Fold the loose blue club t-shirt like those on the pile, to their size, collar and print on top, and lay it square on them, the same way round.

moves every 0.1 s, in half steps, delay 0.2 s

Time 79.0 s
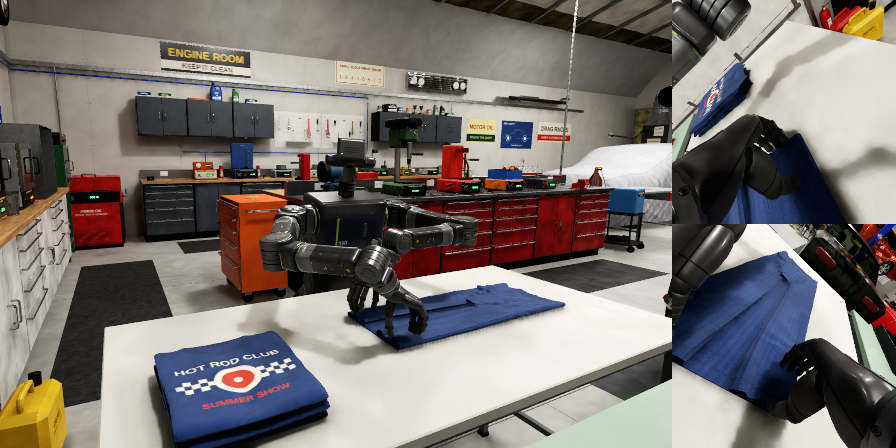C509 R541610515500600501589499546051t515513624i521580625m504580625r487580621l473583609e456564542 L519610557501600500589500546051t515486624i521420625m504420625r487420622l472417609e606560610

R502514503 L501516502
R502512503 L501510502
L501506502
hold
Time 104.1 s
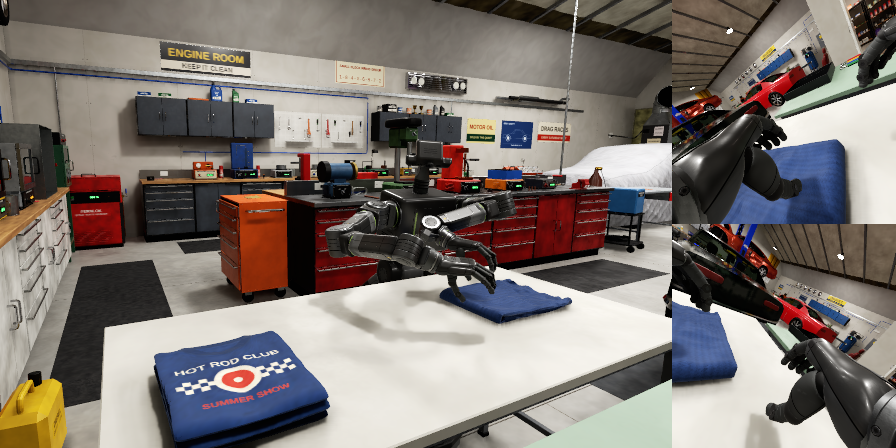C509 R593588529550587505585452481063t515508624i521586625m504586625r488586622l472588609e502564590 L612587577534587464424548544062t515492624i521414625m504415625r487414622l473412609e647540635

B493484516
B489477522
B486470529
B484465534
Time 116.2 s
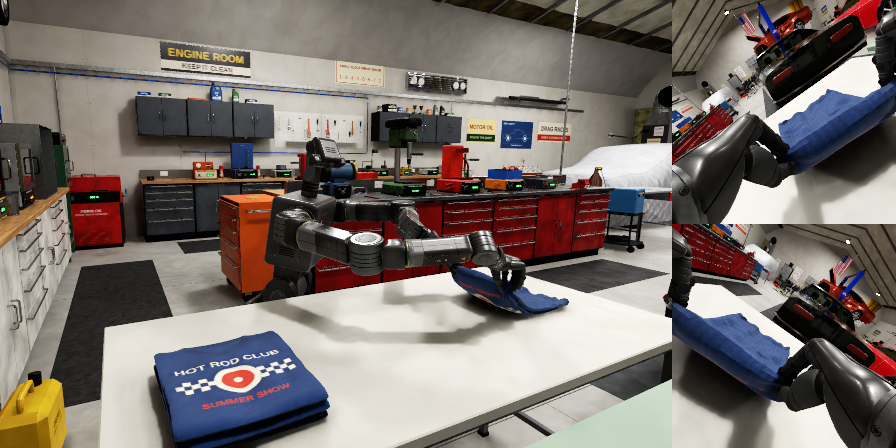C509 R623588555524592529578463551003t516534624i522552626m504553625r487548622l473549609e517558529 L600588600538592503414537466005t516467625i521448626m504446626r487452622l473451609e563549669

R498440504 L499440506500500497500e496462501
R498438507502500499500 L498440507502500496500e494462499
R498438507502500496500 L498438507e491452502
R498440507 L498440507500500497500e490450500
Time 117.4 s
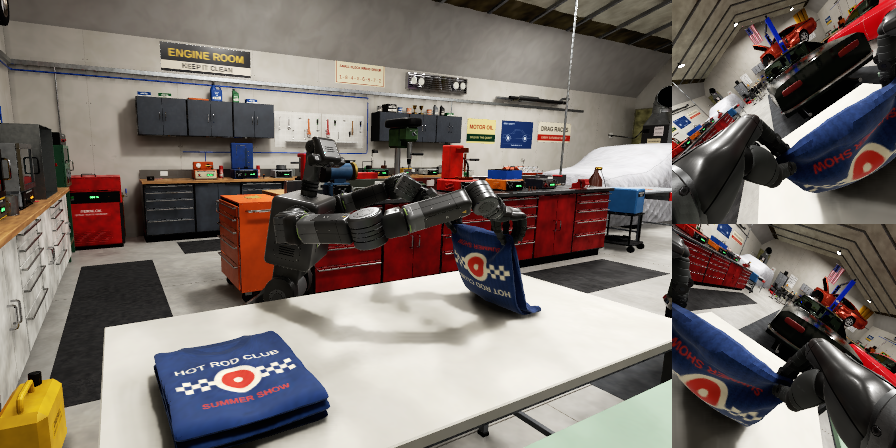C509 R622554557529590532576458550003t516534624i522552626m504553625r487548622l473549609e518543530 L599554602542590505415542466005t516467625i521448626m504446626r487452622l473451609e558525670

R480448503 L484448505e485472503
R478450504 L484448505502502499500e483470500
R477450502499502498500 L482452506e478462504
R477454502500504497500 L481454504499504498500e477460502
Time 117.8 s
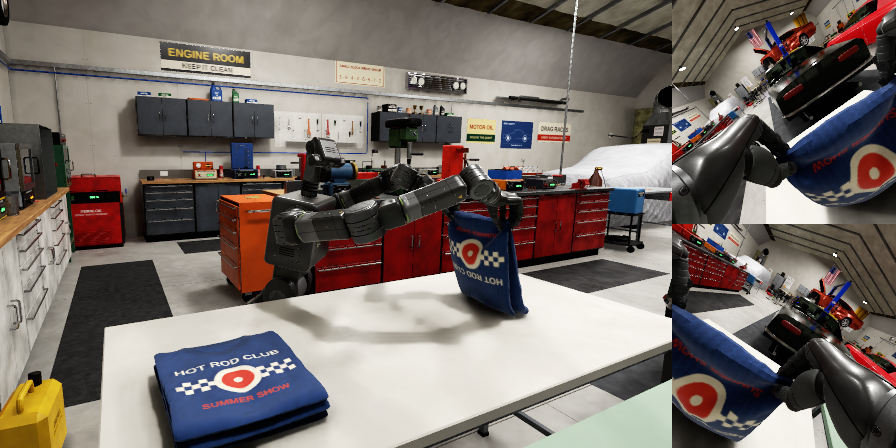C509 R619544557530590532576457548003t516534624i522552626m504553625r487548622l473549609e516539529 L596544602544590505416543468005t516467625i521448626m504446626r487452622l473451609e554517671

R475456503502504499500 L479456505
R472462503 L480460507500504500500
R472462503500504500500 L483462507500504500500e480470507
R468464504500506500500 L480466507500506500500e474460512
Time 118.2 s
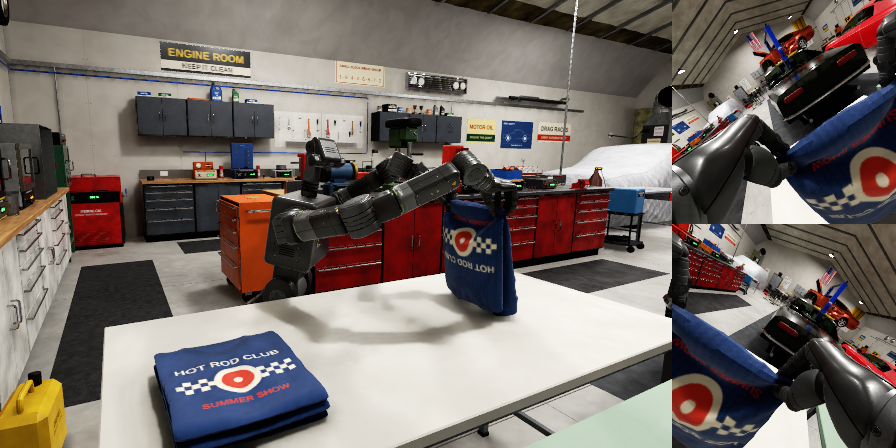C509 R615535557531589532577456547003t516534624i522552626m504553625r487548622l473549609e512535527 L592535603545589504415544469005t516467625i521448626m504446626r487452622l473451609e550509672

R462464503500508500500 L478466507500508500500e472458516
R458468501500510500500 L474468509500510500500e477466519
R456472500500512500500 L476470511500512500500
R454474502500514500500 L477474509500514500500
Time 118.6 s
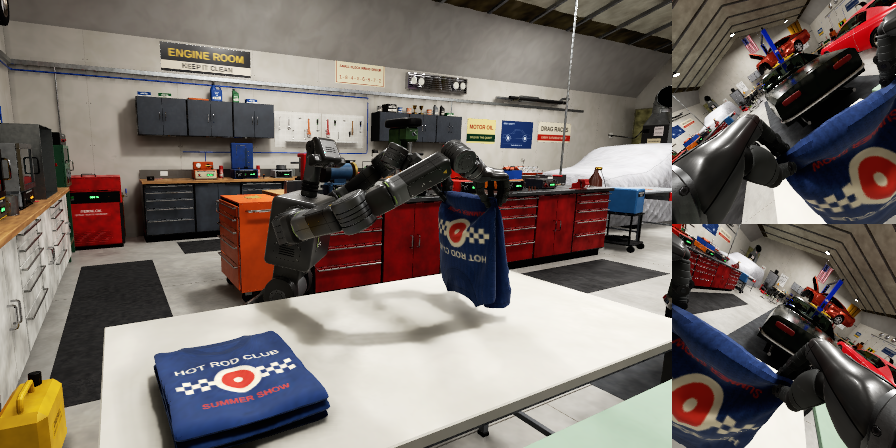C509 R607527557533589530579456543003t516534624i522552626m504553625r487548622l473549609e505531523 L588527603544590502414543474005t516467625i521448626m504446626r487452622l473451609e544500676

R451474501500514500500e451484477 L476474508500514500500
R458480501500512500500 L479480508500512500500
R476488501 L486488505
hold
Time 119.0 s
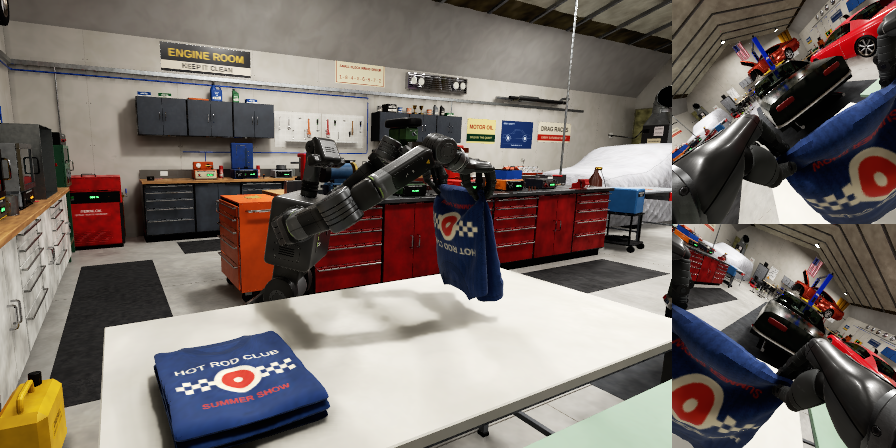C509 R598522556536589527583456535003t516534624i522552626m504553625r487548622l473549609e495529518 L583522604545590498412544482005t517467625i521448626m504447626r487452622l473451609e543498681

R501498502
hold
hold
hold
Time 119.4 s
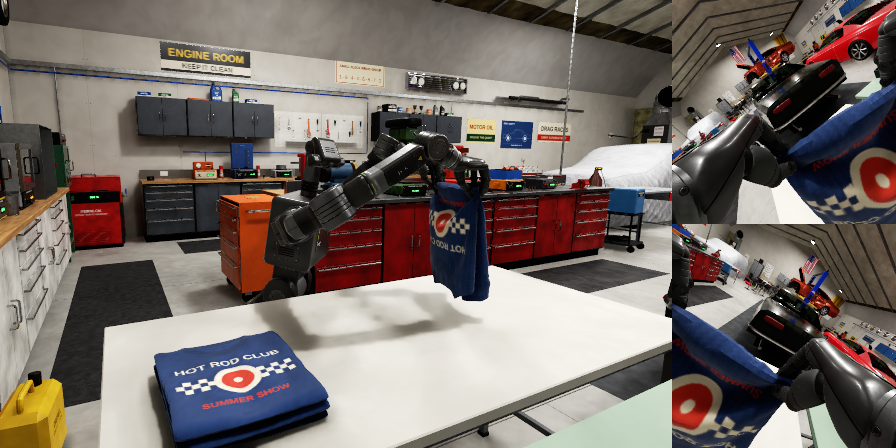C509 R597522556536589527584456533003t516534624i522552626m504553625r487548622l473549609e495529518 L583521605544590497411543484005t517467625i521448626m504447626r487452622l473451609e543498681

R495494504 L496496505
R496494501 L496496505
R496494501
hold
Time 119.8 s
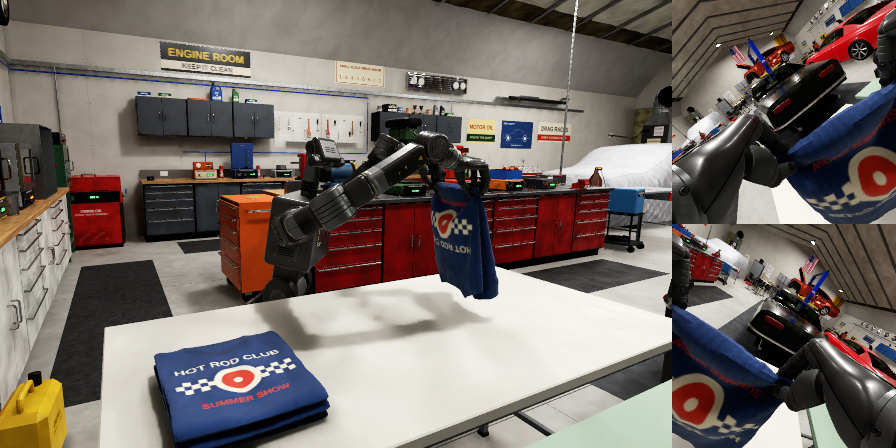C509 R596521556536589527584456533003t516534624i522552626m504553625r487548622l473549609e495528518 L582521605544590497411543484005t517467625i521448626m504447626r487452622l473451609e543498681

hold
hold
hold
hold
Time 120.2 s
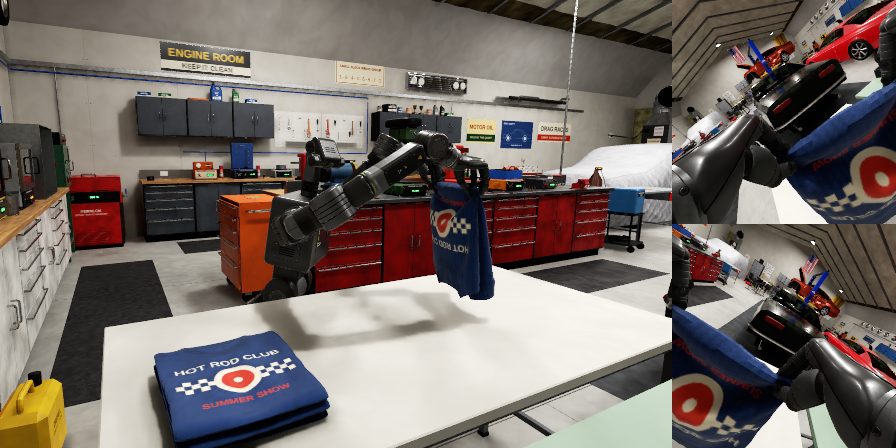C509 R596521556536589527584456533003t516534624i522552626m504553625r487548622l473549609e495528518 L582521605544590497411543484005t517467625i521448626m504447626r487452622l473451609e543498681

hold
hold
hold
hold
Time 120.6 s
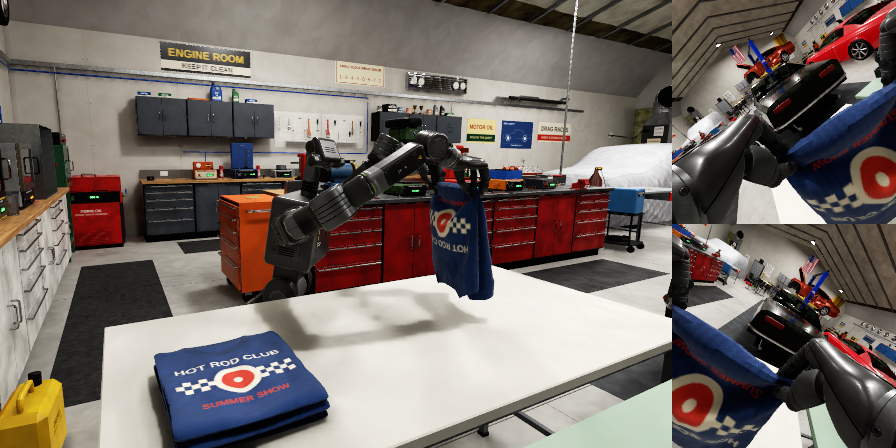C509 R596521556536589527584456533003t516534624i522552626m504553625r487548622l473549609e495528518 L582521605544590497411543484005t517467625i521448626m504447626r487452622l473451609e543498681

hold
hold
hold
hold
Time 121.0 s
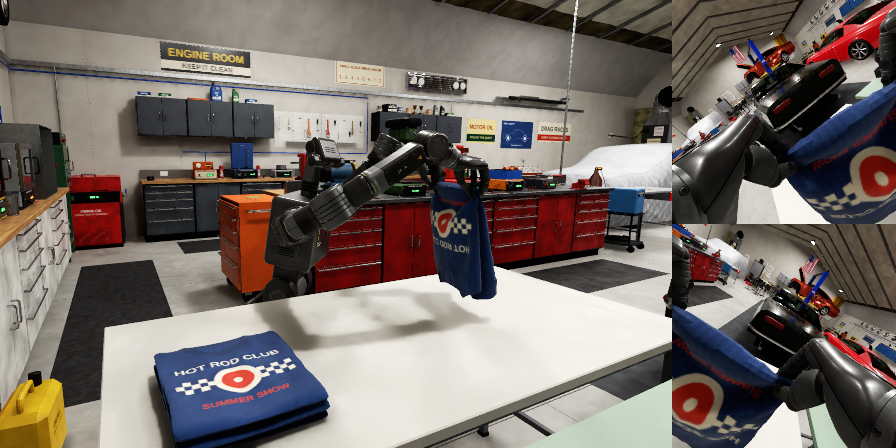C509 R596521556536589527584456533003t516534624i522552626m504553625r487548622l473549609e495528518 L582521605544590497411543484005t517467625i521448626m504447626r487452622l473451609e543498681

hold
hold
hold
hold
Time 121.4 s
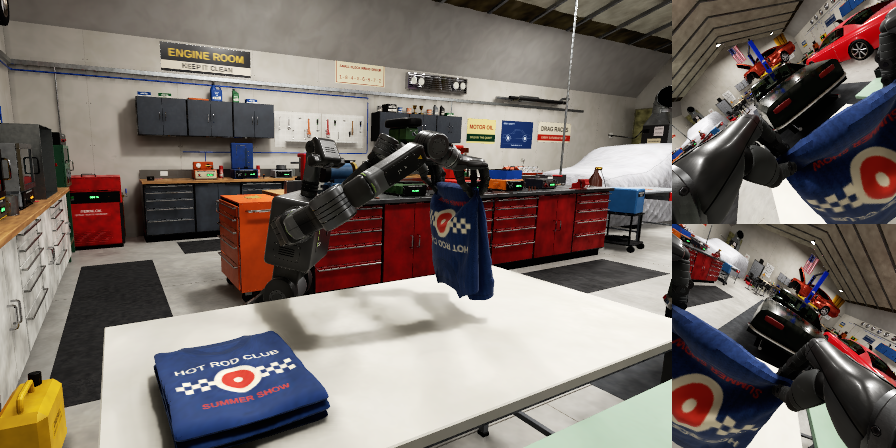C509 R596521556536589527584456533003t516534624i522552626m504553625r487548622l473549609e495528518 L582521605544590497411543484005t517467625i521448626m504447626r487452622l473451609e543498681

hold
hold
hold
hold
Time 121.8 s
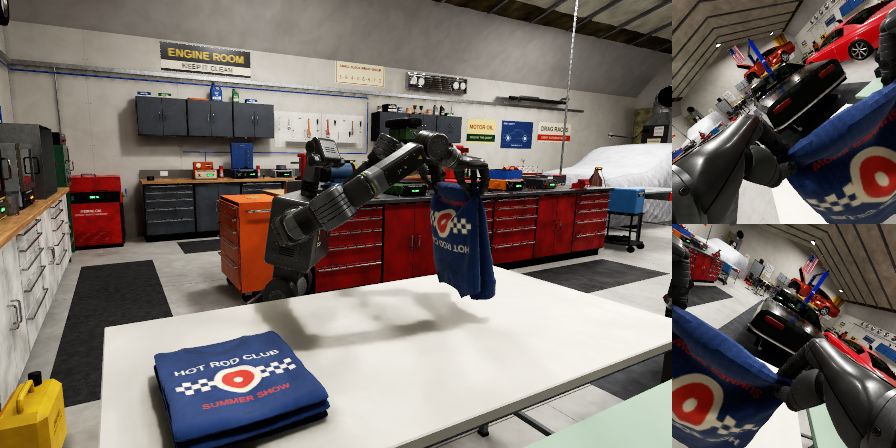C509 R596521556536589527584456533003t516534624i522552626m504553625r487548622l473549609e495528518 L582521605544590497411543484005t517467625i521448626m504447626r487452622l473451609e543498681

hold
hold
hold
R480496510498504501500 L486496511500504500500
R462494516500508503500 L475494516500508503500
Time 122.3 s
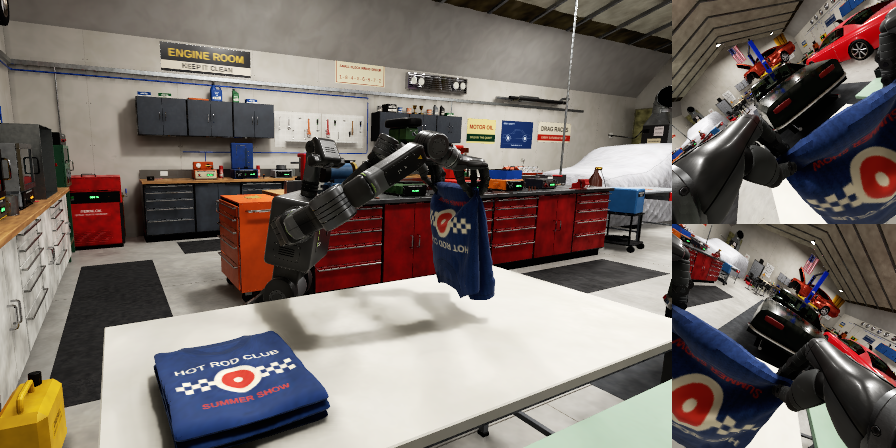C509 R596521556536589527584456533003t516534624i522552626m504553625r487548622l473549609e495528518 L582521605544590497411543484005t517467625i521448626m504447626r487452622l473451609e543498681

R450492520500510503500 L467492519500512503500
R449492518498510504500 L467492519500512503500
R450494517498510504500 L470494520500510503500
R451494518500510503500 L471496519501510504500e496492525
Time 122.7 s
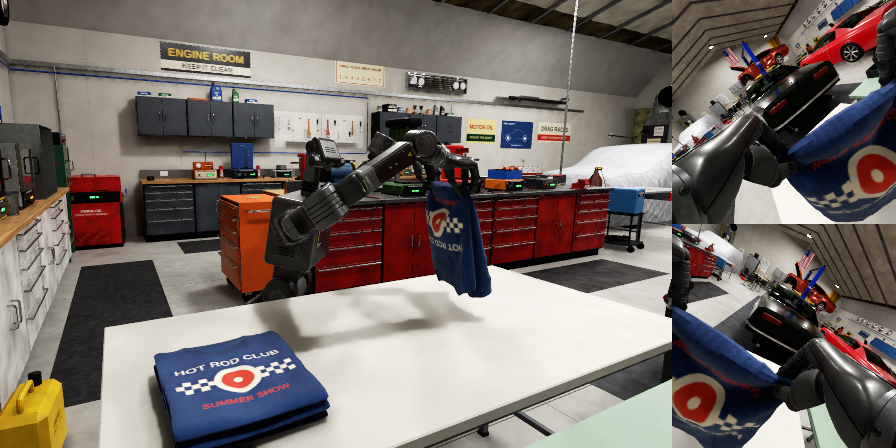C509 R588520559536590524586458528003t516534624i522552626m504553625r487548622l473549609e488528515 L577520608543590494410542490005t517467625i521448626m504447626r487452622l473451609e543497686

R451494518501510504500 L471496519501510504500
R451494518499510506500 L470494520500510503500
R451494518498510504500 L470494520500510503500
R451494518500510503500e469492495 L470494520501510504500e489490526
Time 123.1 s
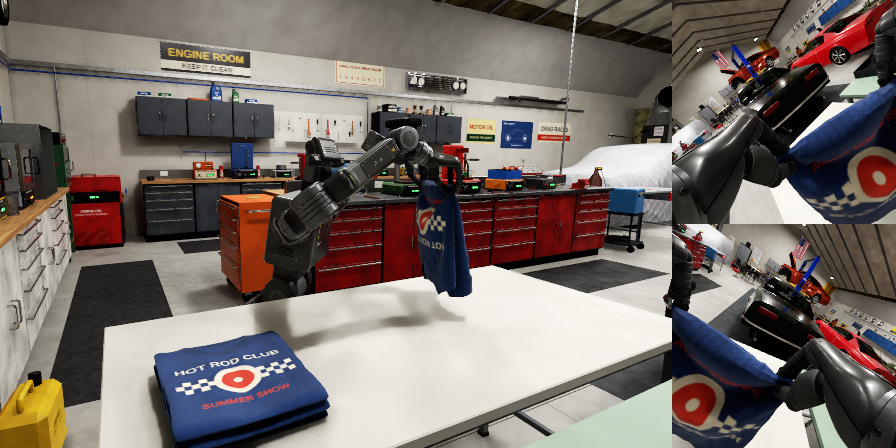C509 R579520561535591521589460522003t516534624i522552626m504553625r487548622l473549609e483527513 L572520610540591492408540496005t517467625i521448626m504447626r487452622l473451609e543496691

R451492518500510503500 L470494520501510504500e480480530
R451494518499510506500 L467494519501510504500e484484529
R451492518498510504500 L469494518500510503500t500478493i498515494m501507497e493494525
R451496518498510504500 L471496519500510503500t500480494i498514495m501506497
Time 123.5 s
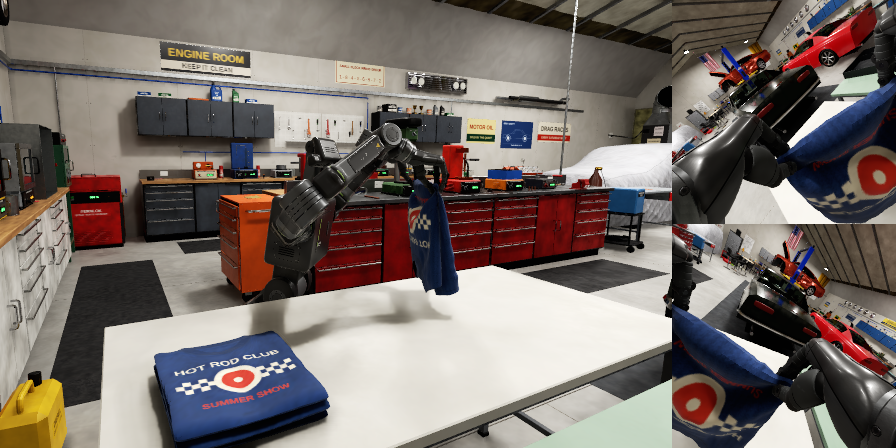C509 R568519565535592518592463515003t516534624i522552626m504553625r487548622l473549609e476525512 L565519614537592489407537503005t517468625i521448626m504447626r487452622l473451609e540493698

R451494518500510503500 L471494519501510504500
R451494518501510504500 L471492519501510504500
R451494518501510504500 L470494520501510504500
R451494518498510504500 L470494520500512503500
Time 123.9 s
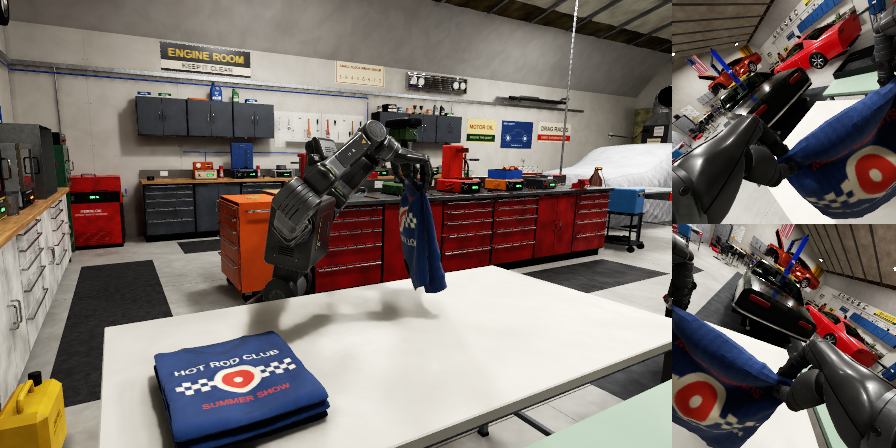C509 R558518567534593515593465508003t516534624i522552626m504553625r487548622l473549609e472525512 L559519617533593487407535510005t516468625i519449626m505448626r487453622l473451609e540493702

R453494517498510504500 L470494520500510503500
R453492517498510504500 L470494520501510504500
R451494518501510504500 L469496518501510504500
R451494518501510504500 L470496517500510503500
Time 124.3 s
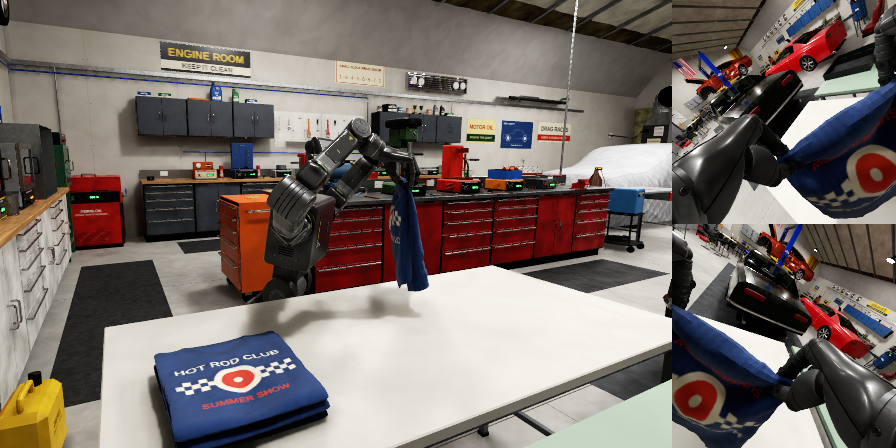C509 R548518570532594512594467501003t516534624i522552626m504553625r487548622l473549609e469523512 L553518621530594484407532517005t516468625i519449626m505448626r487453622l473451609e540494707

R451494518499510506500 L471494519500510503500
R455494516498510504500 L471494519500510503500e494500522
R471496511e501496502 L482496513500506503500t500479493e493498515
hold
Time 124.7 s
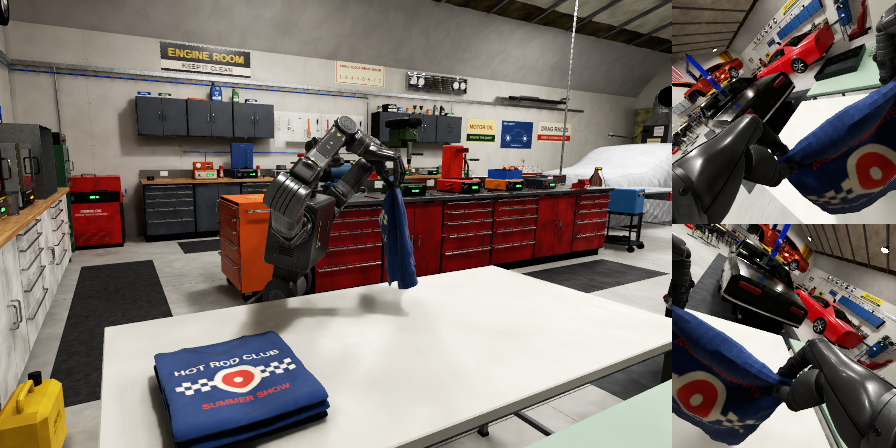C509 R540517573531595510595470495003t516534624i522552626m504553625r487548622l473549609e467522512 L547517623527595482408531523005t516468625i519449626m505448626r487453622l473451609e539494710

R500498503
hold
L500498503
Rt504536483 L498498504
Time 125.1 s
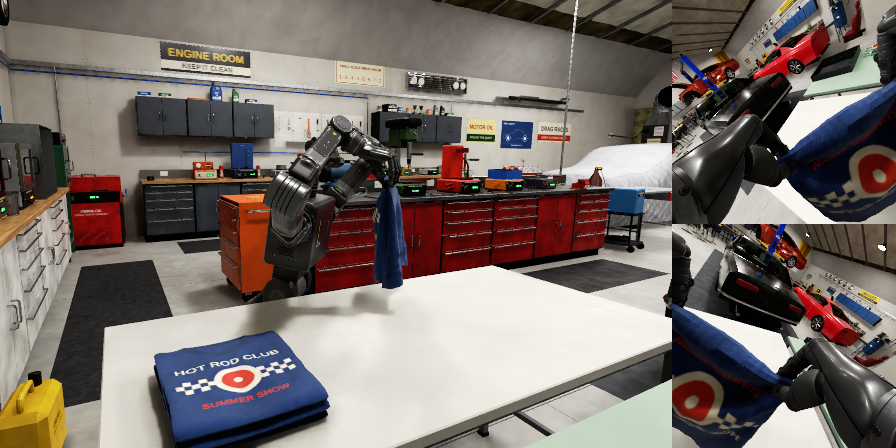C509 R537517574530595509595470494003t516535624i522552626m504553625r487548622l473549609e467521512 L546517624526595482408530525005t516468625i519449626m505448626r487453622l473451609e539494712

hold
R500498503
L501500504
hold
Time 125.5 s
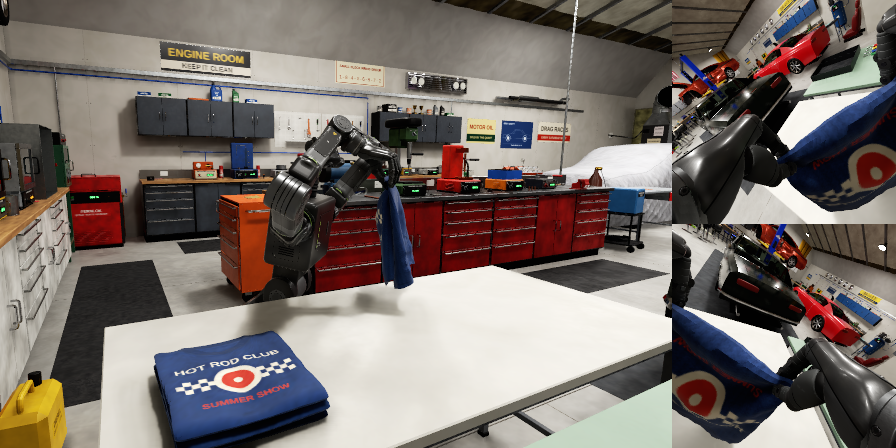C509 R537517574530595509595470494003t516535624i522552626m504553625r487548622l473549609e467521512 L546517624526595482408530525005t516468625i519449626m505448626r487453622l473451609e539494712

hold
R498498504
hold
hold
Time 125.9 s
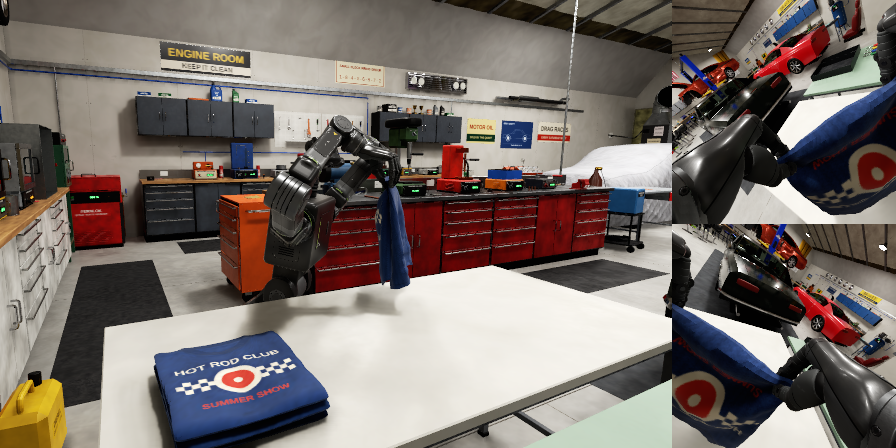C509 R538517574530595509595470494003t516535624i522552626m504553625r487548622l473549609e467521512 L546517624526595482408530525005t516468625i519449626m505448626r487453622l473451609e539494712

hold
B500499497
B498496489
B496493478
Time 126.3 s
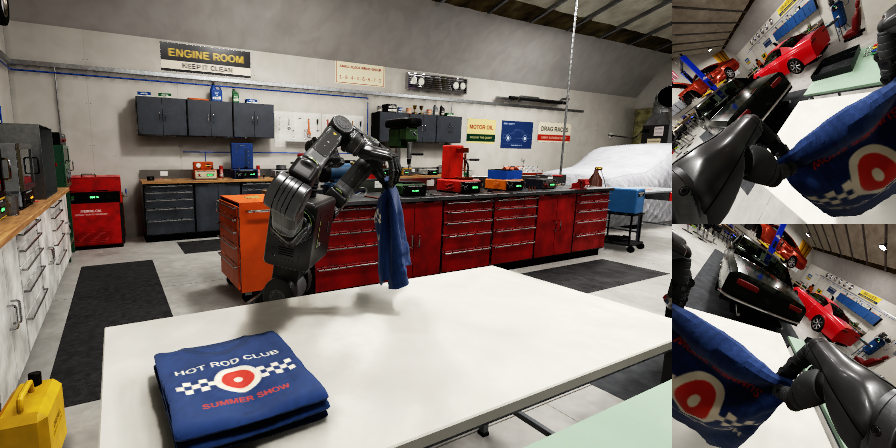C509 R537517574530595509595470494003t516535624i522552626m504553625r487548622l473549609e467521512 L546517624526595482408530525005t516468625i519449626m505448626r487453622l473451609e539494712

B495489467
B493485456
B491481446
B490479439
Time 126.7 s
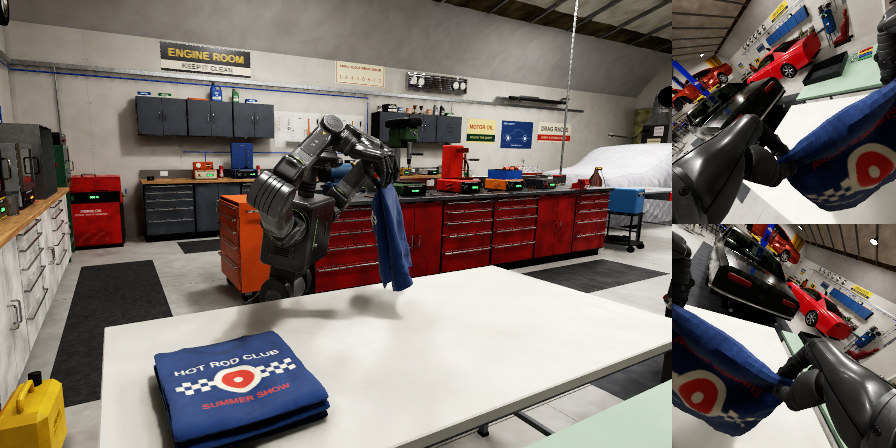C509 R529517565531595506595470486003t516535624i522552626m504553625r487548622l473549609e457521510 L542517615524595479410530532005t516468625i519449626m505448626r487453622l473451609e541494705

B488477432
B487476427
B486475424
Lt500479493 B487475423
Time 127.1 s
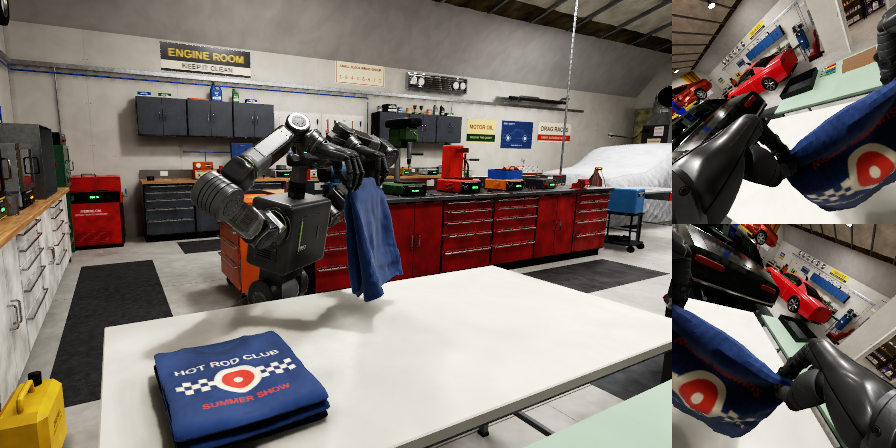C509 R501517542531595500589470466003t516535624i522552626m504553626r487548622l473549609e416521505 L525518588519595475419530551005t517468625i519449626m505448626r487453622l473451609e544494674

R500498503 B487475425
B487476427
B488477431
B489479436
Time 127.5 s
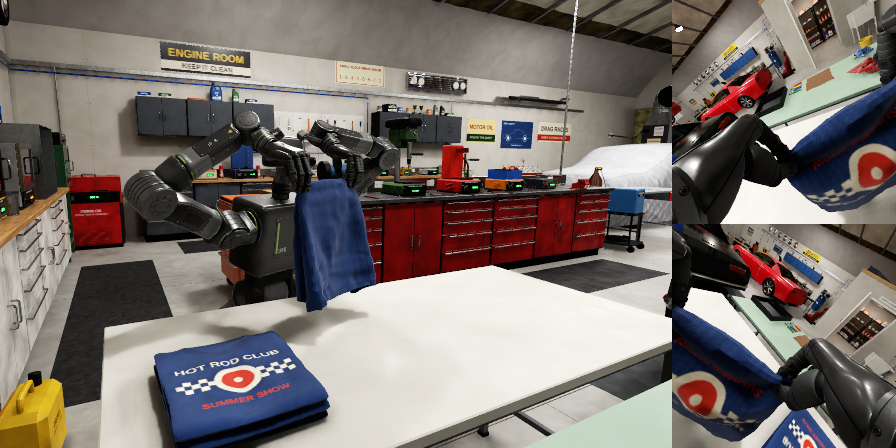C509 R472517527531595493580470448003t516535624i522553626m504554626r487548622l473549609e386521507 L504517567514595472431530566005t517468625i519449626m505448626r487453622l473451609e541494651

B491482445
Rm501489494 B492484453
B494487463
B496491474
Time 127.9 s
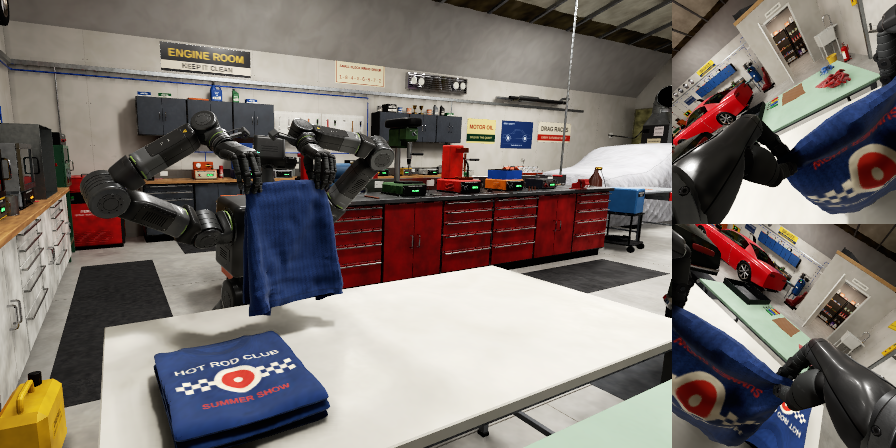C509 R443517520529595488569470434003t515535624i522553626m504554626r487548622l473549609e353521516 L482517553508595470445530578005t517468625i519449626m505448626r487453622l473451609e534494628

B498496486
L504498502 B501496494
B507488490
B515474479
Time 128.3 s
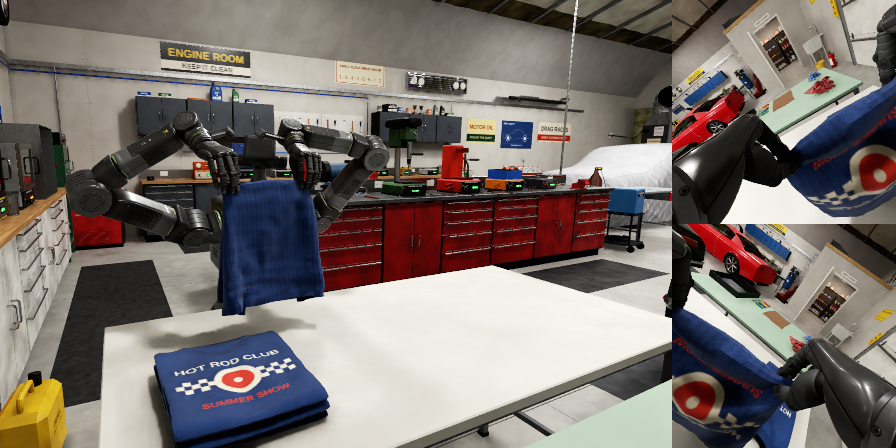C509 R432517519528595485565470430003t515535624i522553626m505554626r487548622l473549609e339521522 L473517549506595469451530582005t517468625i519449626m505448625r487453622l473451609e529495617

B522462469
B526455464
B526454463
R502496503 B523459467
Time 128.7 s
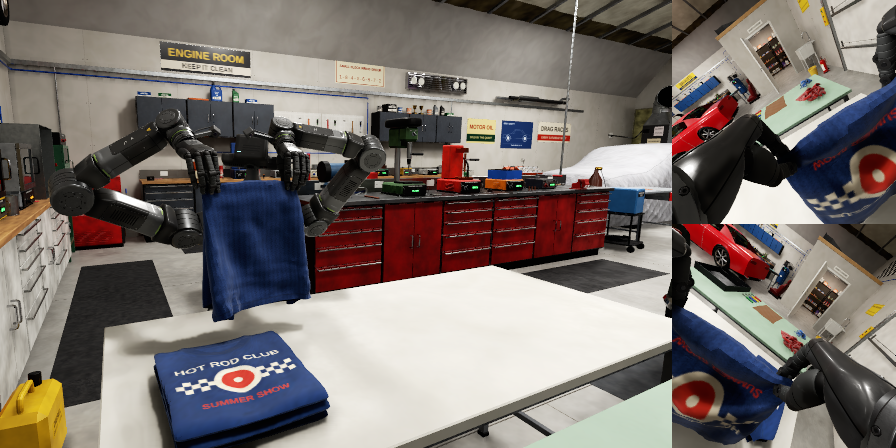C509 R419517506527595483560470425003t515535624i522553626m505554626r487548622l473549609e328521517 L462517534504595468456530585005t517468625i519449626m505448625r487453622l473451609e523494601

B517469475
B509484486
hold
Li501513495
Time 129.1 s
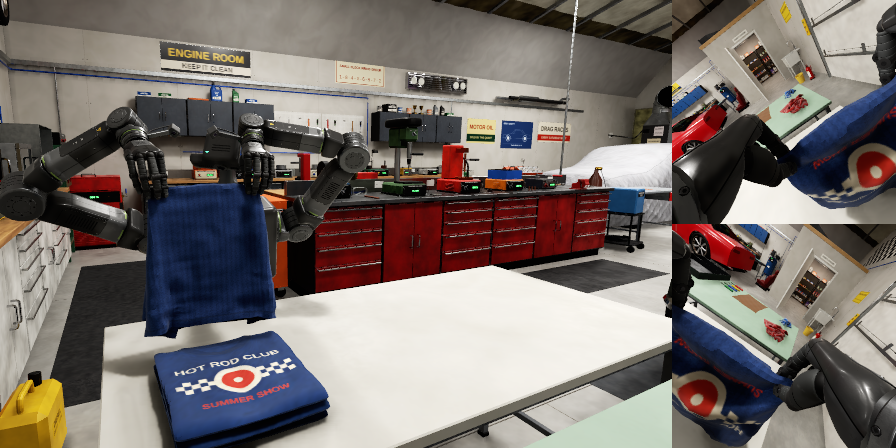C509 R398518489526595482552470420003t515535624i522553626m505554626r487548622l473549609e309521509 L443518512501595469464529589005t517468625i519449626m505448625r487453622l473451609e511494574

hold
hold
hold
hold
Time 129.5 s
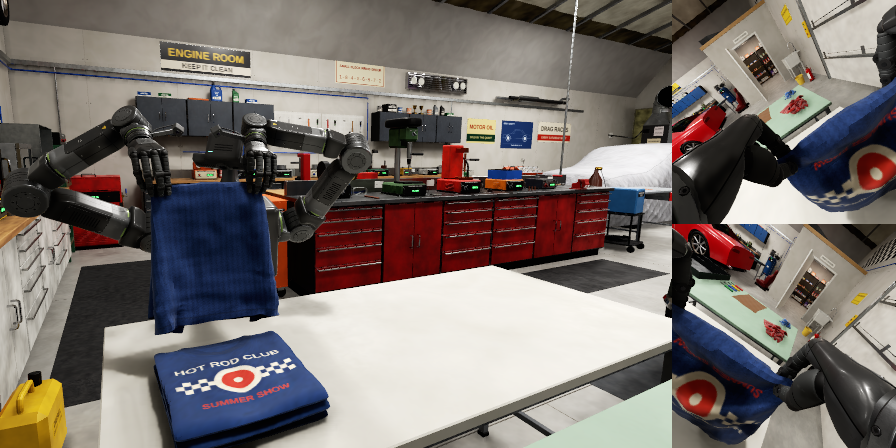C509 R399517491525595481553470420003t515535624i522553626m505554626r487548622l473549609e307521509 L445517514501595468464530588005t518469626i522450626m505448625r487453622l473451609e510494572

hold
hold
hold
hold
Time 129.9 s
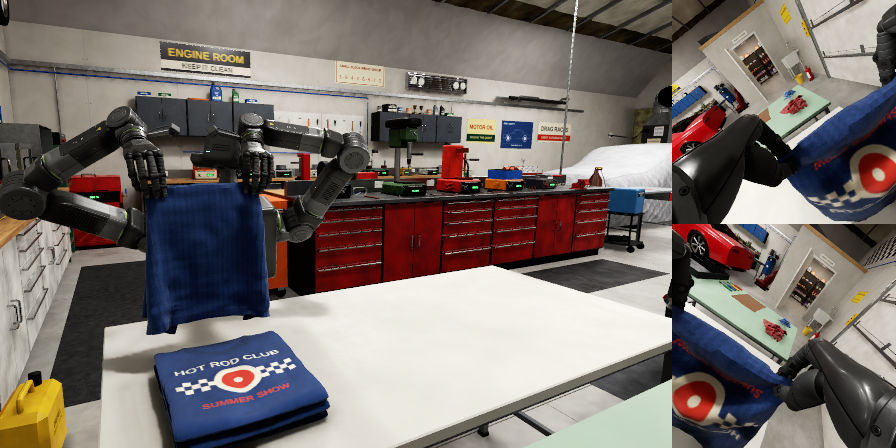C509 R398517490525595481552470420003t515535624i522553626m505554626r487548622l473549609e307521509 L443517513501595469464530589005t518469626i522450626m505448625r487453622l473451609e509494572

hold
hold
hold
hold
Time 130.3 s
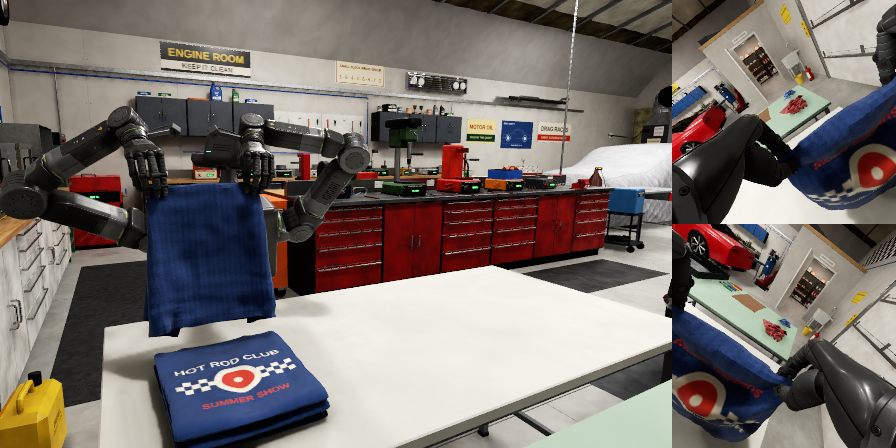C509 R398517490525595481552470420003t515535624i522553626m505554626r487548622l473549609e307521509 L443517513501595468464530589005t518469626i522450626m505448625r487453622l473451609e509494572

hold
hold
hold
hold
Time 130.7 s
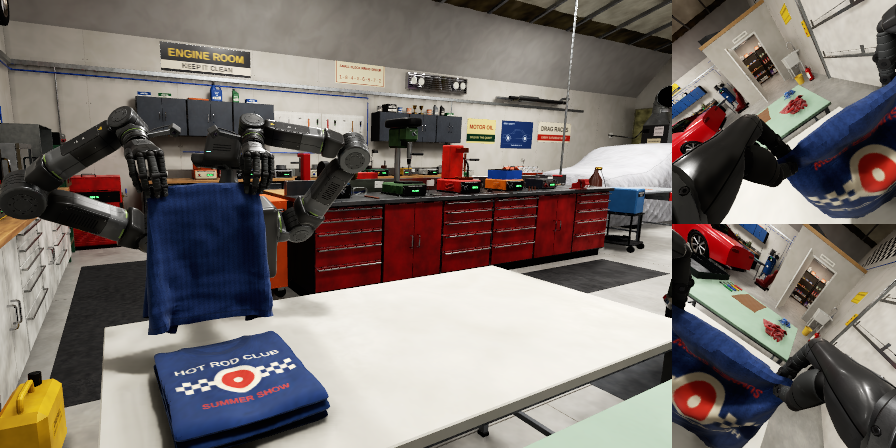C509 R398517490525595481552470420003t515535624i522553626m505554626r487548622l473549609e307521509 L444517513501595468464530589005t518469626i522450626m505448625r487453622l473451609e509494572

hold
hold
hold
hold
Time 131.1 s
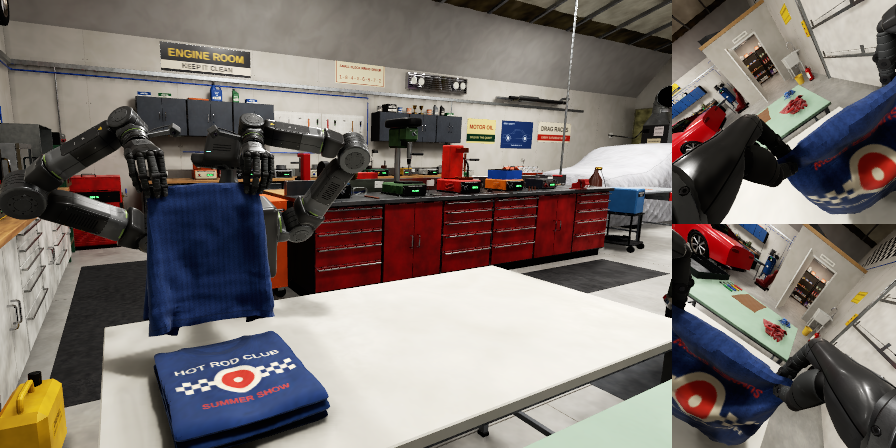C509 R398517490525595481552470420003t515535624i522553626m505554626r487548622l473549609e307521509 L444517513501595468464530589005t518469626i522450626m505448625r487453622l473451609e509494572

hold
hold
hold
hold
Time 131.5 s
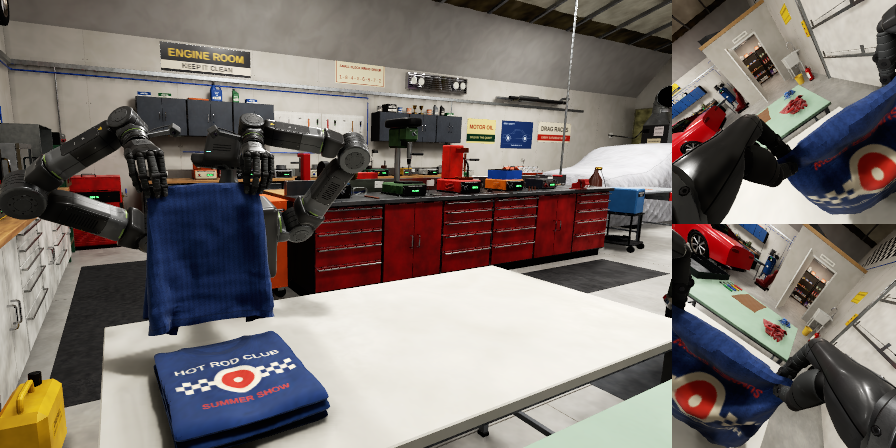C509 R398517490525595481552470420003t515535624i522553626m505554626r487548622l473549609e307521509 L444517513501595468464530589005t518469626i522450626m505448625r487453622l473451609e509494572

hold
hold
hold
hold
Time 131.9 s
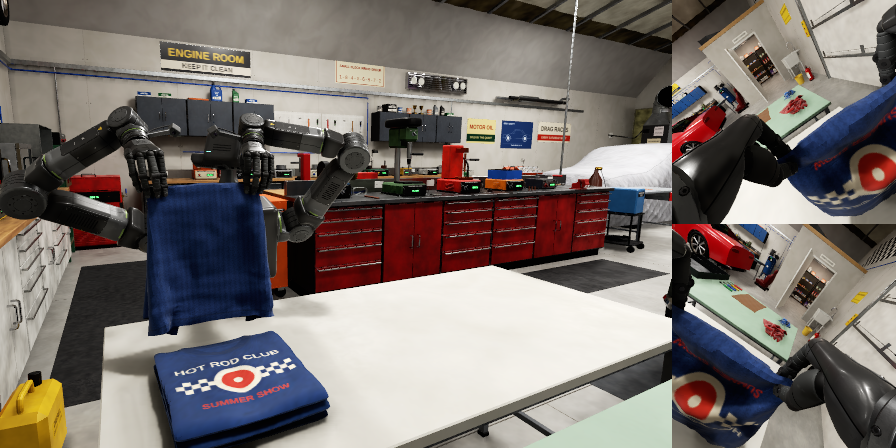C509 R398517490525595481552470420003t515535624i522553626m505554626r487548622l473549609e307521509 L444517513501595468464530589005t518469626i522450626m505448625r487453622l473451609e509494572

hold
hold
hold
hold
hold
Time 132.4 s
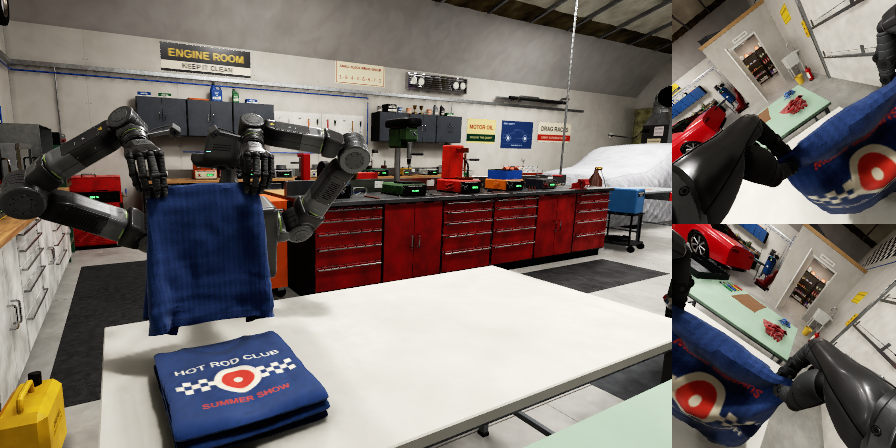C509 R398517490525595481552470420003t515535624i522553626m505554626r487548622l473549609e307521509 L444517513501595468464530589005t518469626i522450626m505448625r487453622l473451609e509494572

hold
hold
R503512500 L503512500
R502526499 L504526499
R504532495 L505532496
